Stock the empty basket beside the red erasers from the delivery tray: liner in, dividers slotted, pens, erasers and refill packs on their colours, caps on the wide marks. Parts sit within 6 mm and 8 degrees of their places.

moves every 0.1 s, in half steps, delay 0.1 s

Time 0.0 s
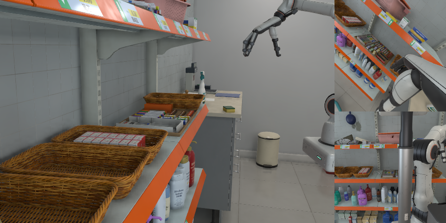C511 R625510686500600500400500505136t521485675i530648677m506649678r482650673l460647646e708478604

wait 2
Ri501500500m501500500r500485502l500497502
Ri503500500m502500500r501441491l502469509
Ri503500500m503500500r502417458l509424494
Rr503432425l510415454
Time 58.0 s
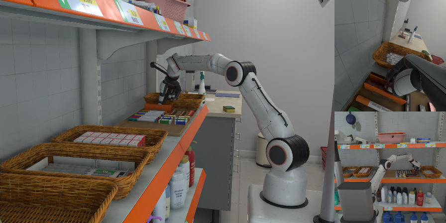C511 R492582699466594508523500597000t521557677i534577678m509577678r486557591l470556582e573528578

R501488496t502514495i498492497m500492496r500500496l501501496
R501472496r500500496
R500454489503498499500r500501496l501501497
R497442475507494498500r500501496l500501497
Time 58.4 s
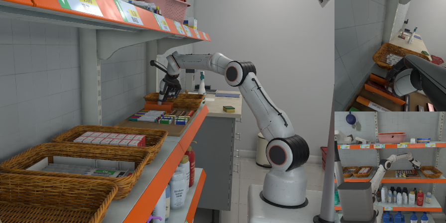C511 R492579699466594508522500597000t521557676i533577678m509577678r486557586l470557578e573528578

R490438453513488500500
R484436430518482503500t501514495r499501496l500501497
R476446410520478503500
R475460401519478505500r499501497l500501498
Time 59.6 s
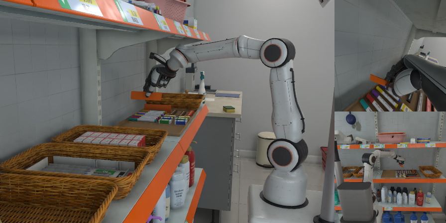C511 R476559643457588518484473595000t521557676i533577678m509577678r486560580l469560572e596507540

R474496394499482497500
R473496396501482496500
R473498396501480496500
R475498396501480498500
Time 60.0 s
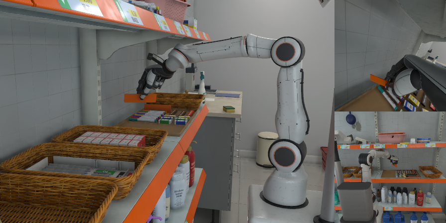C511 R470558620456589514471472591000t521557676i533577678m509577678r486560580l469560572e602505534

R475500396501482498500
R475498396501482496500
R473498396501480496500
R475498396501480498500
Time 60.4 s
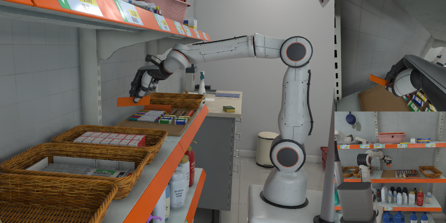C511 R465558598457589511459470586000t521557676i533577678m509577678r486560580l469560572e608505530

R476500395501480496500
R477500397501480496500
R475498396501478496500
R476498395501478498500
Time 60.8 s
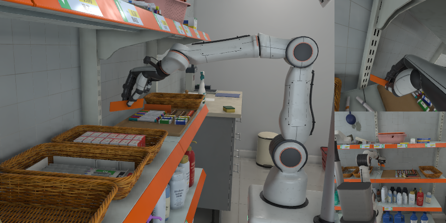C511 R460558575457590507446468578000t521557676i533577678m509577678r486560580l469560572e611505530

R477498395501478498500
R477500395503478497500
R477498397503478497500
R478500393501476496500
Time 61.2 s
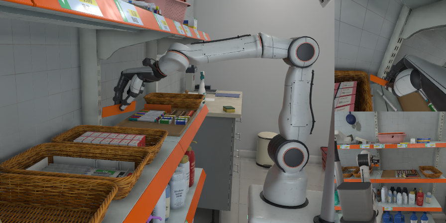C511 R455558551458591504434467568000t521557676i533577678m509577678r486560580l469560572e611505530

R481500397501476498500
R481498397503474499500
R481498397503474499500
R481498397503476499500
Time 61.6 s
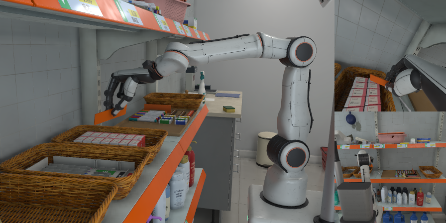C511 R451558528460592499423466554000t521557676i533577678m509577678r486560580l469560572e608505530

R484500396501476498500
R484498396500476500500
R484502394501476498500
R484502396501478498500
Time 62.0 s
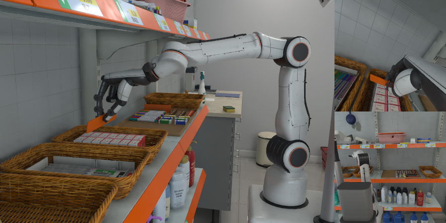C511 R448559505461592495414466539000t521557676i533577678m509577678r486560580l469560572e603505529

R484504394499480497500
R486506394495480496500
R489512398495482492500
R489518400492486486500i499493498m499492496r500501499
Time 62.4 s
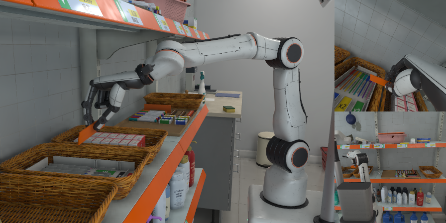C511 R445560481466593490408469526000t521557676i533577678m509577678r486560580l469560572e595506525

R488526406487490482500
R489530421483492477500
R493528440483494477500
R494522459487496482500
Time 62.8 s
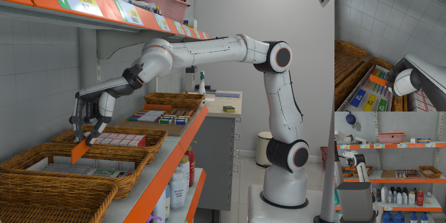C511 R443567461481596480403485521000t521557676i534576678m509576678r486561579l469560572e584509519

R498514478492498488500
R500506489493498491500
R501502496
hold
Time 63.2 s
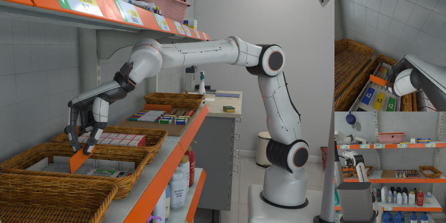C511 R443570456490596475402495520000t521557676i534576678m509576678r486561579l469560572e577512516

R502498501
hold
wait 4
R502498505
hold
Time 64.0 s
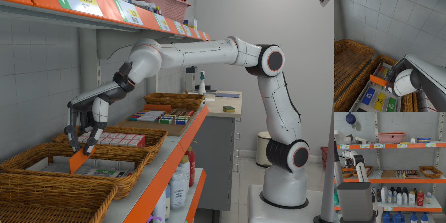C511 R443570456490596474402495520000t521557676i534576678m509576678r486561579l469560572e577512516

hold
R503498503
hold
R504498501
R506502500497500501500
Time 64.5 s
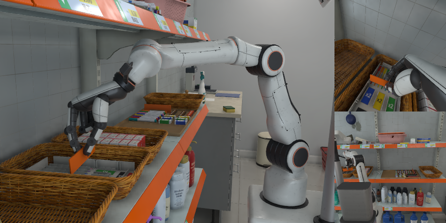C511 R443570457490596475402495520000t521557676i534576678m509576678r486561579l469560572e577512516

R511508500
R508506501497500501500
R506502500
hold
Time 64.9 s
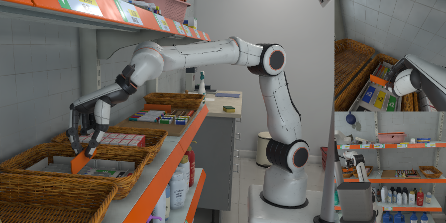C511 R444572456489596473402495520000t521557676i534576678m509576678r486561579l469560572e578511516

hold
hold
R502500501
R500502500
R500506500
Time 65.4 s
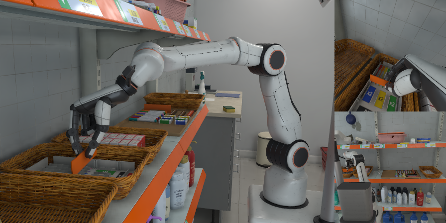C511 R444572456489596473402495520000t521557676i534576678m509576678r486561579l469560572e578511517

R502504501
R502504501
R502502501
R502504501
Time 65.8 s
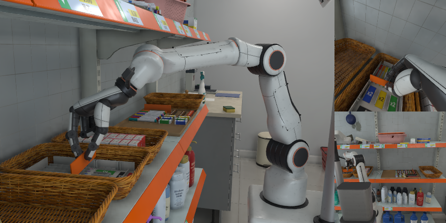C511 R444573456489596473402495520000t521557676i534576678m509576678r486561579l469560572e578512516

R503504499
R503502499
hold
hold
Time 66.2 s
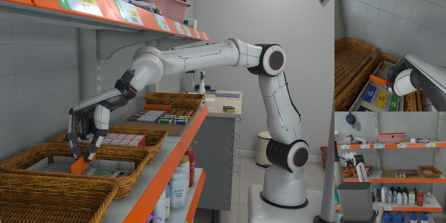C511 R444575455490596473402495520000t521557676i534576678m509576678r486561579l469560572e578512516

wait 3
R502498501497498501500
R501500503
R503500503496498500500
R503500503
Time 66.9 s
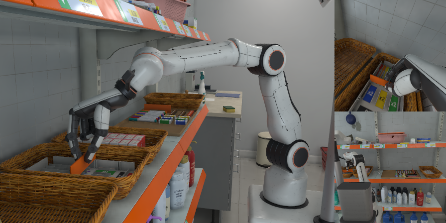C511 R444575455489595472402495519000t521557676i534576678m509576678r486561579l469560572e578512516

R503500503497500501500
R503502503497500501500
R503502503496502500500
R505502504
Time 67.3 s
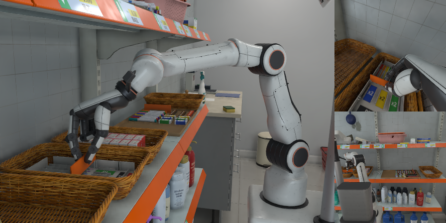C511 R444575455489595470402495519000t521557676i534576678m509576678r486561579l469560572e579511517

R506500502497504501500
R506498502497506501500
R506498502497504501500
R503500503497498501500
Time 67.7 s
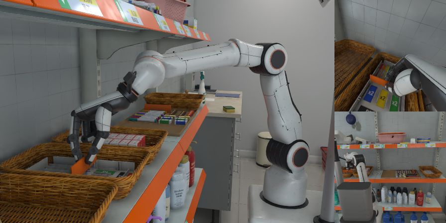C511 R444576456488594468403495522000t521557676i534576678m509576678r486561579l469560572e580511517

R500500504497496501500t502513496i498492497m499492497
R500500506496496500500
hold
R501498503
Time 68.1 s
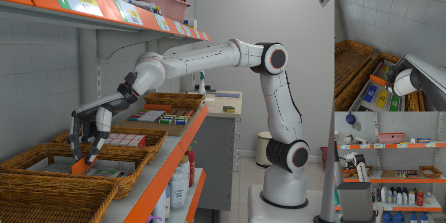C511 R444576456488593466402495520000t521557676i534576678m509576678r486561579l469560572e580511518

hold
hold
hold
hold
R502500501499498502500
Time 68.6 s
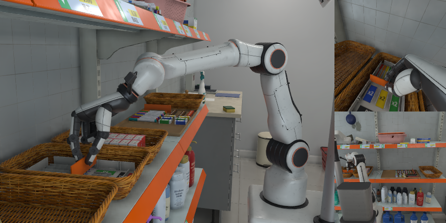C511 R444576456488593465402495520000t521556677i534576678m508576678r486561579l469560572e580511518

R503504499501498503500
R501506498503498503500
R501508498502498501500
R500508500500498500500
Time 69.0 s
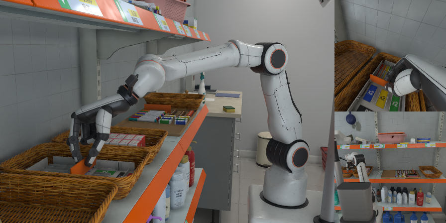C511 R444578456487593466402493519000t521556677i534576678m508575678r486561579l469560572e580511518

R499508502
R499508502
R500508500497498501500
R500504500
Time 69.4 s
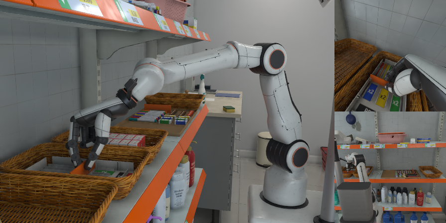C511 R443580455488593466402494518000t521556677i534576678m508575678r486561579l469560572e579511518

R501502503500500500500t501509497i499496498m500496498
Rt500501500i500499500m500499500
Rt500499500i500501500m500501500
Rt500498500i500501500m500502500
Rt500498500i500502500m500502500
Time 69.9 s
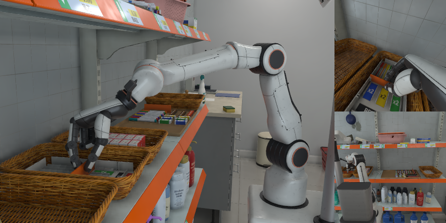C511 R443581455488593465402494518000t521555677i534577678m509576678r486561579l469560572e579511518

R502498501t500498500i500503500m500503500
Rt500495500i500505500m500506500r500498503l501498503
Rr500499505l500498504
Rt500497500i500503500r500496507l501497508
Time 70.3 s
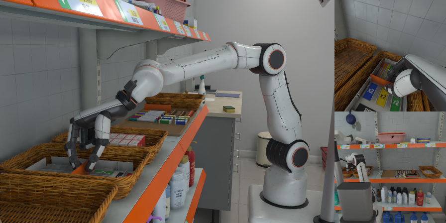C511 R443581455488593465402494518007t521552677i534580678m509580678r486560580l469559573e579511518

Rr500498508l500499505
Rr500500505l500500504
Rr500500506l500500502
Rr500500503l501500502
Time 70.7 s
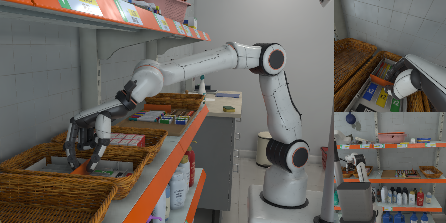C511 R443581455488593465402494518013t521549677i534583678m509584678r486558589l469557580e579511518

Rr500500503l501500502
Rr500500501l501500502
R504490501t500501500i500499500m500499500l500499502
R503472503
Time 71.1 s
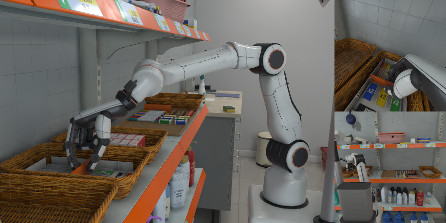C511 R443581455488593465402494518013t521549677i534583678m509584678r486557593l470557583e579511518

R506456517499502502500l500499501
R514448548500508504500
R520452576500512504500
R523458592499516504500l501500500
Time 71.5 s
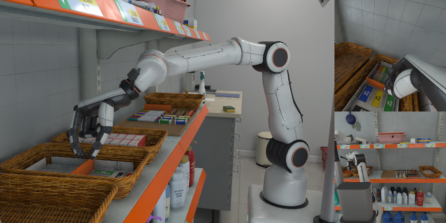C511 R444572462484593466403492521011t521550677i534582678m509583678r486557593l469555584e582510520

R525468599499518504500
R526476606500518504500
R527484609501518503500
R526490608499520502500
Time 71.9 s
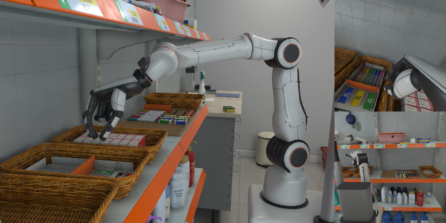C511 R449565484477591467407488534011t521550677i534582678m509583678r486557593l470555584e594506526

R526494608500522500500
R525498610501522498500
R525500610501522498500
R526502608501522498500
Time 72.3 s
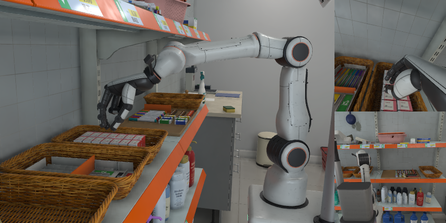C511 R453564507471591470413488548011t521550677i534582678m509583678r486557593l470555584e604505530

R527502611501522498500
R525502610501522498500
R525504610501524496500
R524504607501524496500
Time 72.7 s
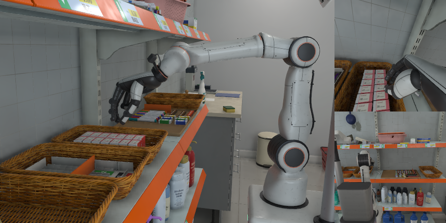C511 R458565530467591474422490561011t521550677i534582678m509583678r486557593l470555584e611505530

R525502610501524498500
R526504608501522498500
R526506608501524496500
R524504607501524496500
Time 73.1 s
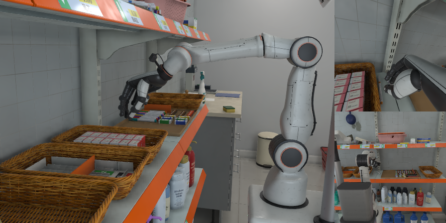C511 R463566554465591478433491573011t521550677i534582678m509583678r486557593l470555584e614505530

R524504607501524496500
R526504608501524498500
R525504610501524498500
R524504607501522498500
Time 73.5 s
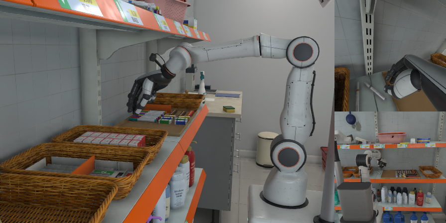C511 R468566577463591484446493584011t521550677i534582678m509583678r486557593l470555584e612505529

R525504610501524496500
R524504605501524496500
R524502607501524498500
R524506607501522498500
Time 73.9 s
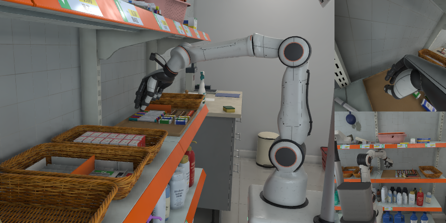C511 R473567600462592489460495592011t521550677i534582678m509583678r486557593l470555584e607505531

R525504610501522498500
R524504605501524498500
R524504605501524498500
R526506608503524499500
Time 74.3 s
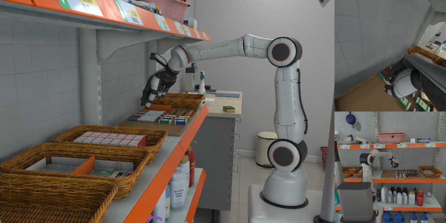C511 R478568624462592494476497597011t521550677i534582678m509583678r486557593l470555584e600506536

R526504608502522501500
R524504605500522500500
R524504607501524498500
R522506607501524498500
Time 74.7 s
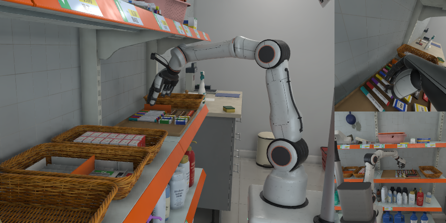C511 R483569647462593499491498600011t521550677i534582678m509583678r486557593l470555584e592508544

R522506607499524497500
R522508607499524497500
R521508604500522496500
R520510600501520498500
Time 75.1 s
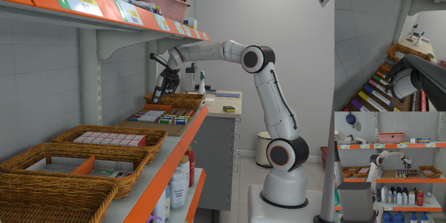C511 R487571671464593503508500600011t521550677i534582678m509583678r486557593l470555584e583513557

R519512586501518498500
R515510568501516498500
R510506547503512499500
R505504526502506501500
